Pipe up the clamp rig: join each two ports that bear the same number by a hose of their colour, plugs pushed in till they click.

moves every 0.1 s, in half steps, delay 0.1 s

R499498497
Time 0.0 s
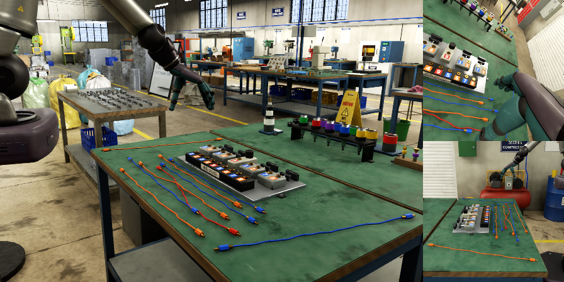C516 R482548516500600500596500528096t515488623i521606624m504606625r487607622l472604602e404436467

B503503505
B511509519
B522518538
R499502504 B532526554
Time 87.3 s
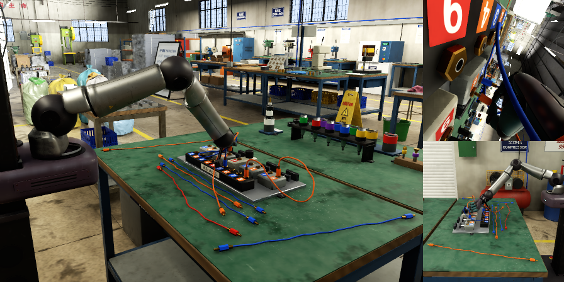C516 R520604606564535569427500568000t517538606i519554608m506546561r490544555l478542550e472521500

R494504489481500515500t502515491i503485490m500500501
R492504491481500518500t503518489i504483488r500500501
R494504489481500518500t503520486i504481485l501500501
R494506489481500518500t504522485i505478483m500499501
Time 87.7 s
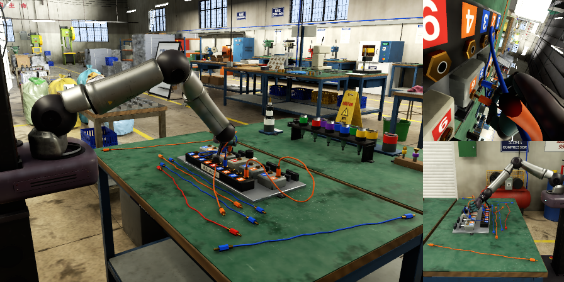C516 R519604605560548565427500568000t517537607i519554609m506546562r490544555l478542550e469516505

R493506488480500516500t504524482i506477480
R494506489485500513500t504525481i506476479
hold
hold
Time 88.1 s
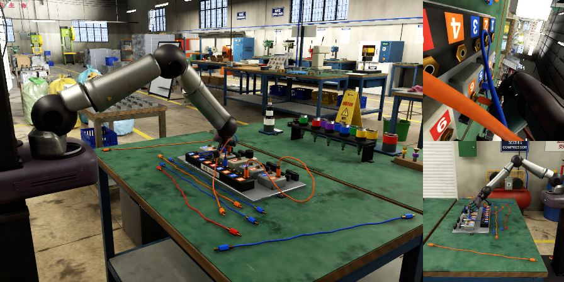C516 R519605604556556561427500568000t517538606i519554609m506545562r490544556l478542551e467513508

hold
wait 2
R494512489t505527480i507474477e505506493
R493516488t505527479i507474476e506508492
R493522485i507473476
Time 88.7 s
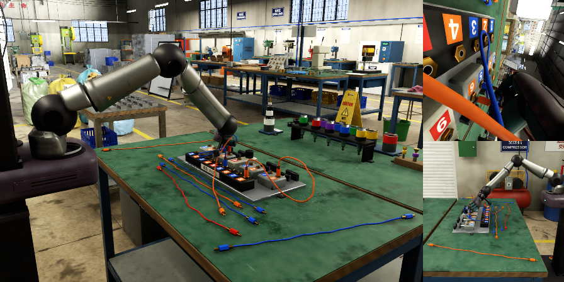C516 R519605604556557560427500568000t517538607i518554610m506545562r490544556l478542551e467513509

R494522487
R495526488
R495528488
R495530488
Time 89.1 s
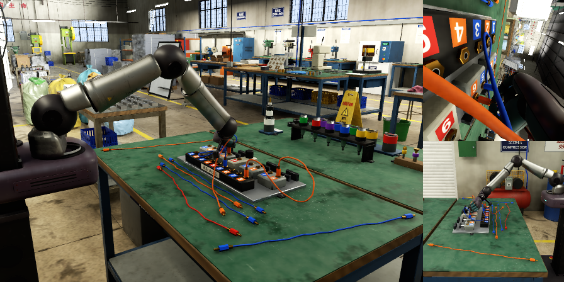C516 R519606603556556561427500568000t518539607i518555610m506545562r490544556l478542551e468514508

R494532489
R497526490
R498528488
R500528490
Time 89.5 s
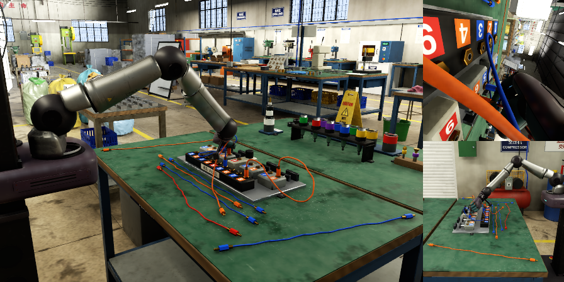C516 R519607603556556561427500568000t518539606i518556610m506545562r490544556l478542551e468515508

R501528492
hold
hold
R498526491
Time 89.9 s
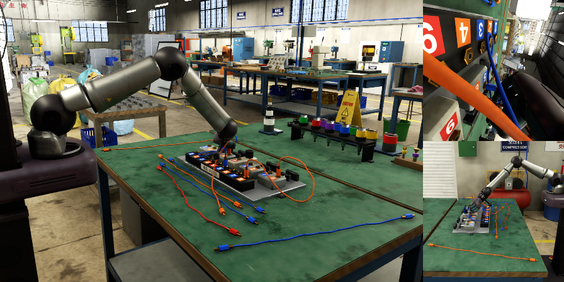C516 R519607603556556561426499568000t518540606i518557610m506545562r490544556l478542551e468515508

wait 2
R494520492t504523483i507474479m500500501r500499501l500500501
R492514494t502512492i503485489m500499505r500498504l500500503
R491506495t500496499i500501497m500498508r500497507l500499505
R490502498t500490501i499508498m500499506r500498508l501498504
R490500498t500489502i499509499m500501505r500499505l500499503
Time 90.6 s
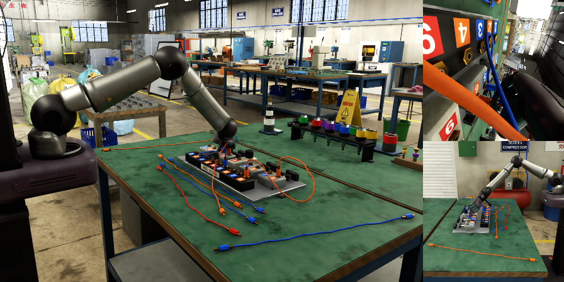C516 R519607603556557560427500568000t518538605i518557608m506543569r490541561l478541555e468514508

Rt500490502i499509501m500501504r500499503
Rt500497500i500503500m500500502r500500502l500500502
Rt500501499i500499500m500500502
hold
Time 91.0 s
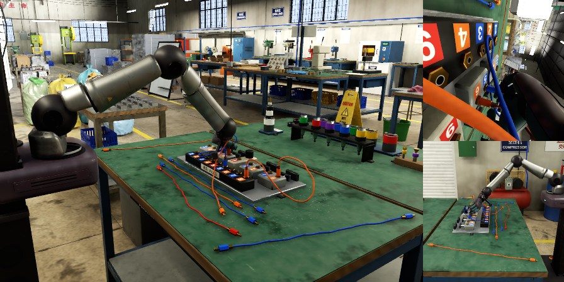C516 R518607603555558560427500568012t517528607i518566608m506544573r490540566l478540557e467514508

Rl500500501
R496496495m500500501
R489486486
R480472475l501499501
R472458469
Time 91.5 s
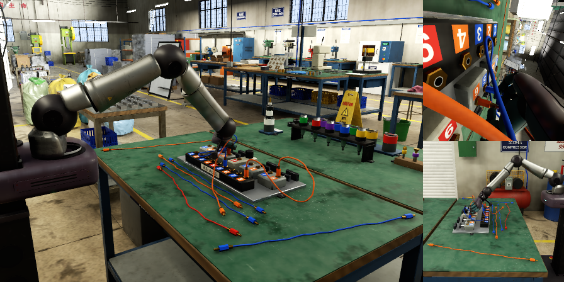C516 R517606603555558560427500568009t518530606i518564608m507544574r490540566l478540558e467512507

R469446466
R467424463e470430463
R463404458498498501500e456414461
R460394445492494506500e441404468
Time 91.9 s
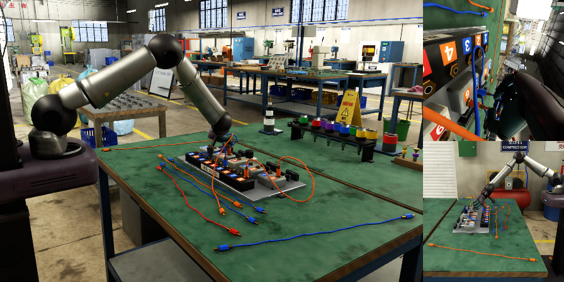C516 R513600598556558560427500568009t518530606i518564608m507544574r490540566l479539559e464505503

R457400435485486513500
R462430428477480519500
R467460429471474524500
R475488428466472525500
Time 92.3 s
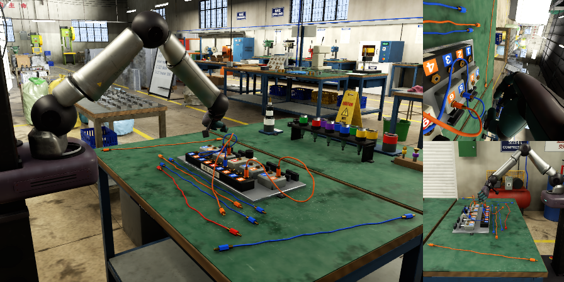C516 R506584588548565559422500563009t518530606i518564608m507544574r490540566l479539559e453489500

R479502430463470525500
R479508430462470523500
R477508431461470522500
R477508431460470520500
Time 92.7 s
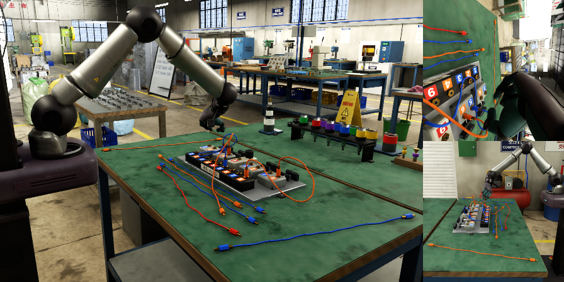C516 R502584578530580552413500550009t518530606i518564608m507544574r490540566l479539559e452488503

R477508431458470519500
R480510431457470517500
R478510432459470516500
R478510432457470514500e500522541
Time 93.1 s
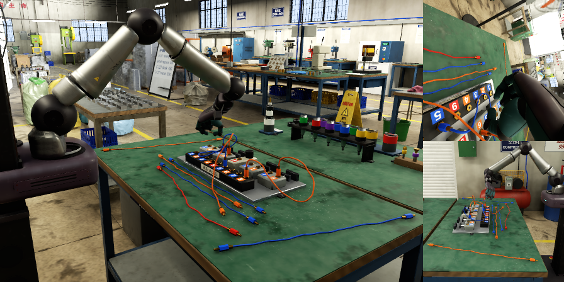C516 R498586567514592537406500535009t518530606i518564608m507544574r490540566l479539559e452490507

R477510434458468511500e492520556
R480512434456468510500e485524570
R481514438457468507500e481526578
R487522440457470507500e484536578
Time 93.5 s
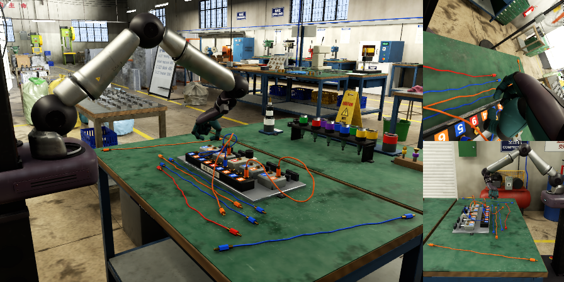C516 R494588556503599517402500519009t518530606i518564608m507544574r490540566l479539559e450493516

R493532444457470504500e486546581
R502548449457470501500e491564587
R510560456456470500500e491580593
R517572460458470499500e490598596
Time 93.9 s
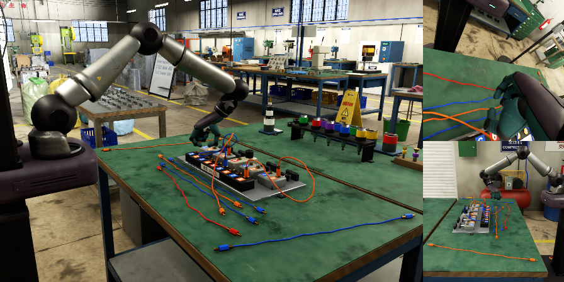C516 R493594547500600494400500503009t518530606i518564608m507544574r490540566l479539559e448501529

R522578464456470497500e491610593
R523588465457470494500e488622590
R525594467458470493500e485630582
R520598474467476494500e486626565
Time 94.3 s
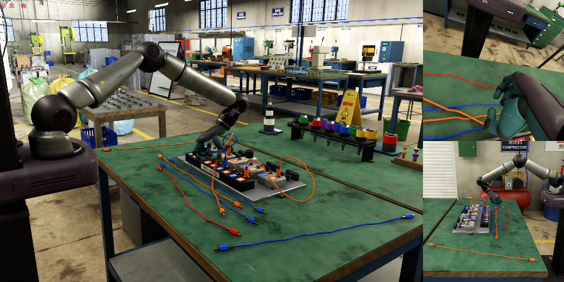C516 R497606540504596472401500487009t518530606i518564608m507544574r490540566l479539559e447519543

R513592481478484495500e494606543
R507566489
hold
R499514496
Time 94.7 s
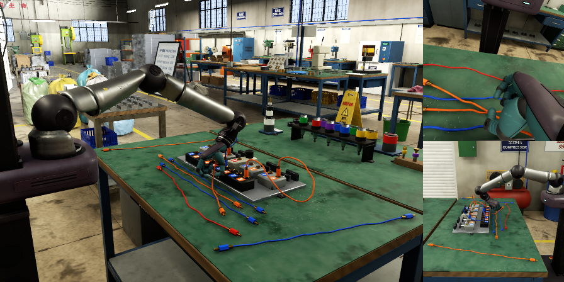C516 R499619537509591461402500478009t518530606i518564608m507544574r490540566l479539559e446532549

hold
hold
hold
R501474494
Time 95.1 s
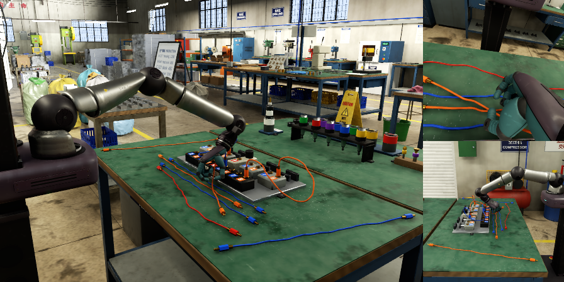C516 R499620537509591460402500478009t518530606i518564608m507544574r490540566l479539559e446532549

R502448483
R507428455e490460498
R513424425e489458496
R516430396498498501500
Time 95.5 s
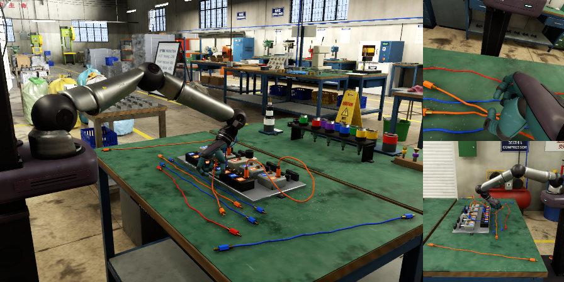C516 R500612532509591461402500478009t518530606i518564608m507544574r490540566l479539559e444526548

R519442381e501472489
R521466371e511492488
R522494369e520510486
R519532381e526544494
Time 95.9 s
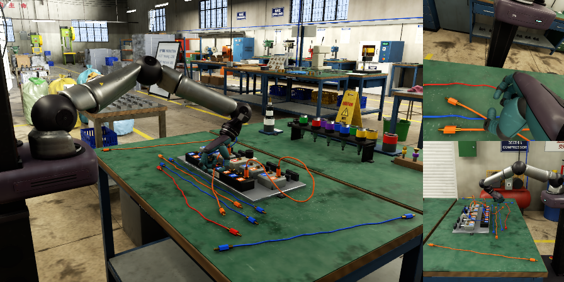C516 R503605514509591460403500477009t518530606i518564608m507544574r490540566l479539559e445523547

R516566399e531560493
R510584430e529566494
R506582457e525558493
R502558477e515540496
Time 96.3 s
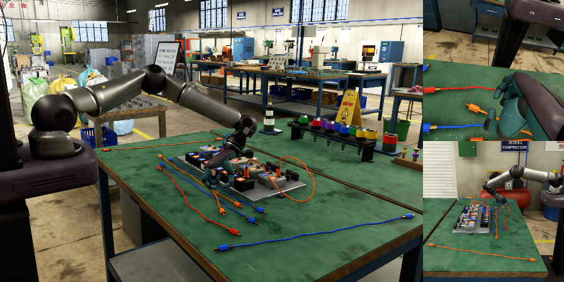C516 R505616501509591460403499477009t518530606i518564608m507544574r490540566l479539559e450532545

hold
hold
R499504498
hold
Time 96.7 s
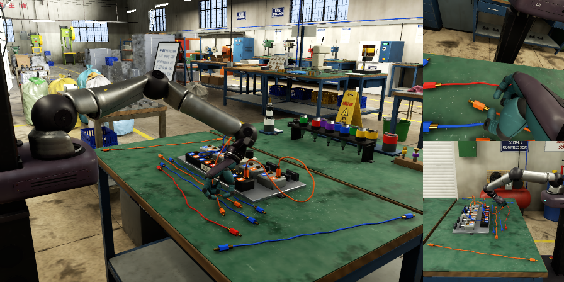C516 R505620500509591460403499477009t518530606i518564608m507544574r490540566l479539559e450535545

hold
R501514492502502499500
R502526483
R502536480
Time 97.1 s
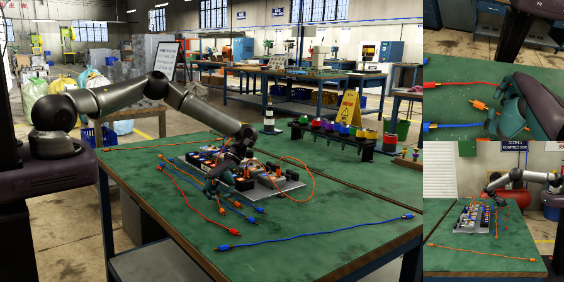C516 R505622499509591460403500478009t518530606i518564608m507544574r490540566l479539559e451536545

R502538483500502500500
R501536489
R501530494
R499520496
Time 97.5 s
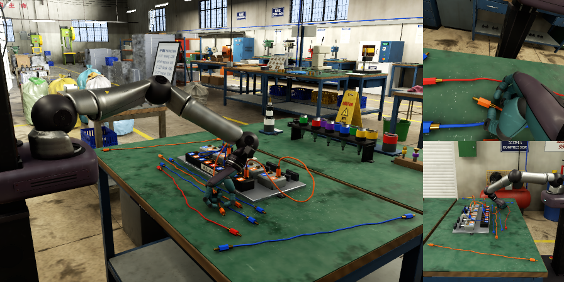C516 R506627497509591460402500478009t518530606i518564608m507544574r490540566l479539559e453539544

hold
hold
hold
Rt500505500i501495500
hold
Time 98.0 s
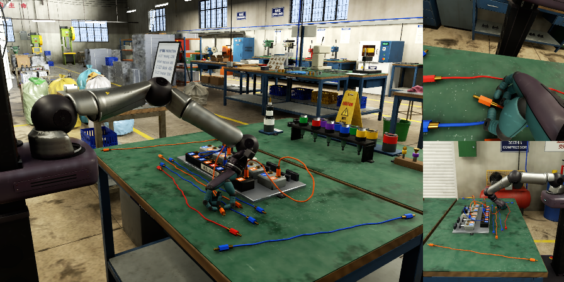C516 R506629497509591460402500478008t518530606i518563608m507544574r490540566l479539559e453540544

hold
Ri500495500
Ri500495500
Rt499498500i500495500
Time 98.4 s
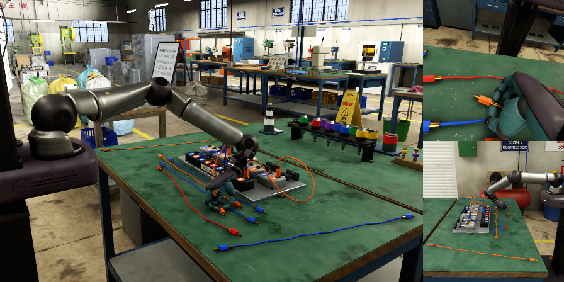C516 R506629497509591460402500478001t518534606i518557608m507544574r490540566l479539559e453540544

Ri500499500
Rt500502499i501498499m500500499r500500499
Rt500505498i501497498m500500497r500500497l500500497
Rt500504499
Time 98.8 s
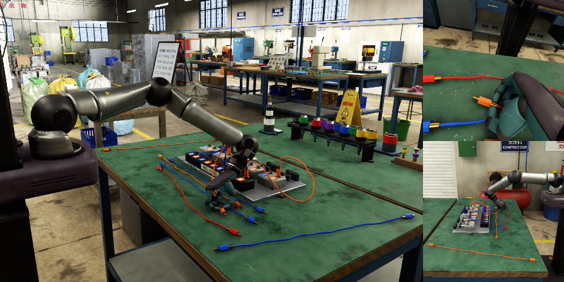C516 R506629497509591460402500478001t518534606i519555607m507544573r490540565l479539559e453540544

Rt500504499m500500497r500500497
Ri500496499m500500497r500500497l501501498
Rm500500497r500500497l501501498
Rm500500497r500500497l500501498
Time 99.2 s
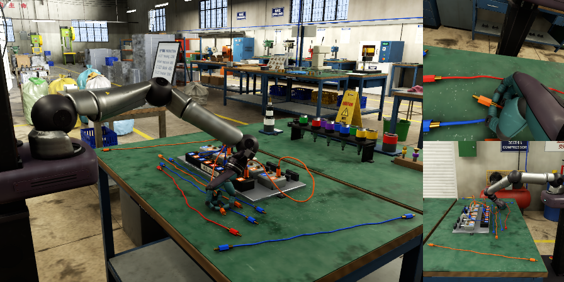C516 R506629497509591460402500478000t518534606i519555608m507544569r490540561l479540555e453540544

hold
Rt500505498i501496498m500500497r500501498l500500498
hold
R500498497
R500490497m500501499r500501498l500501499
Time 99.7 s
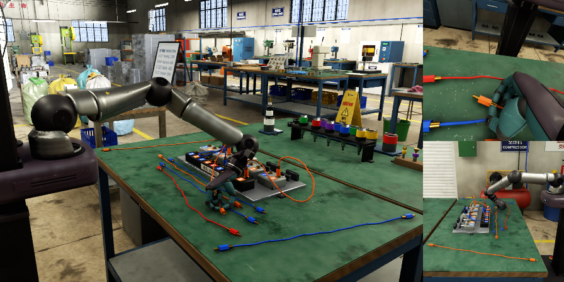C516 R506629497509591460402500478000t518534606i519555608m507544566r490541559l479540553e453540544

R499484498
R499478498t500503499i500497499r499501499
R499476498m500499501r499500501l500499501
R499474498m500499502r500500502l501499502
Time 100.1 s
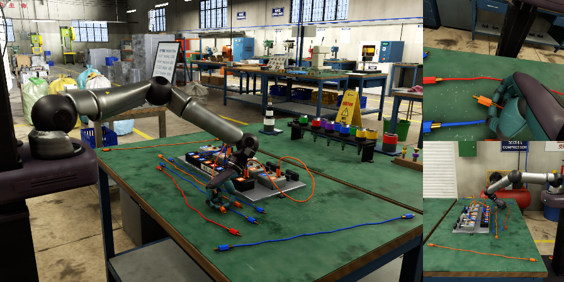C516 R506626497509591460402500478000t518535606i519555608m507545565r490542557l478541552e453538544

R499478498
Rm500500502r500500502
R499492498
hold
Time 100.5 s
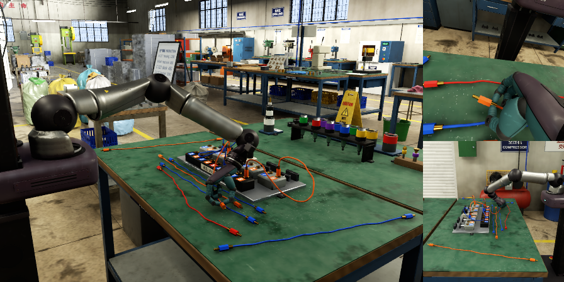C516 R506624497509591460402500478000t518534607i519555608m507544567r490542560l479540554e452537544

hold
hold
R499490506510506502500t500506497i501495497l500500501
R500482510518512503500t501510495i502491495r500500499l500500501
R501472517531518506500t501513493i502488492m500501498r500501498l500501499
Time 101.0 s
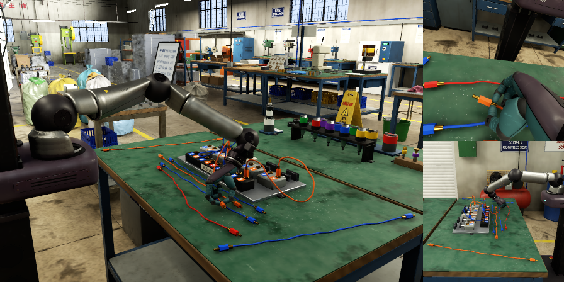C516 R506623497508592462402500480000t518535606i519555608m507544567r490542560l479540555e453535543

R502466522538522505500i502489493m500500497r500501497l500501498
R502460527543524506500m500500497
R503458529545526505500t502512494m500500497r500501497l500501498
R503458529547526503500i501489494m500501498
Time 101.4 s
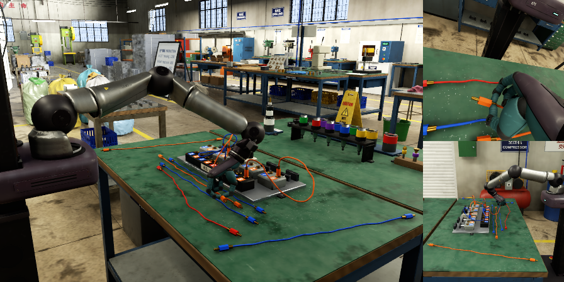C516 R506618502502598480400500491000t517536606i520553607m507544565r490543558l478541553e457528536

R503458529547526500500
R503458529547526498500
R500456528547526498500
R500458528546526496500
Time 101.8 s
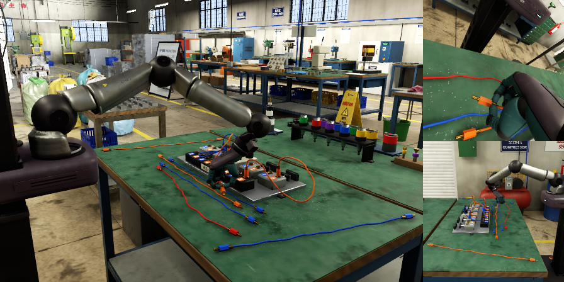C516 R506612508500600504400500505000t517536606i519553608m507545563r490543556l478542551e460519529

R500458528546526496500
R502458527546526493500
R502458527545526492500
R501458530545526489500
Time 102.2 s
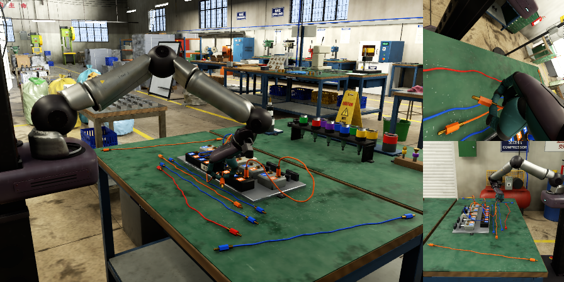C516 R507606513505596527402500519000t517536606i519553608m507545563r490543556l478542551e460511522

R501460533545526489500
R500462538544526487500
R500466541544526485500
R501472548543526483500
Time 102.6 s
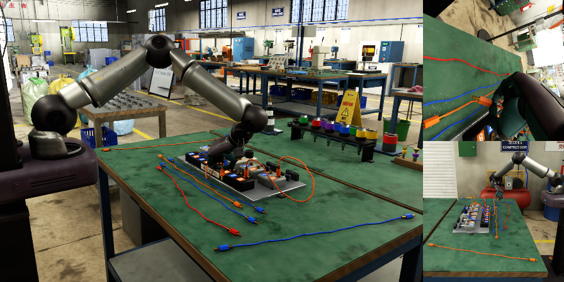C516 R508600518515588545405500531000t517536606i519553608m507545563r490543556l478542551e459506518

R502476556543526483500
R503478560542526481500
R502480566542526479500
R500480567541526477500
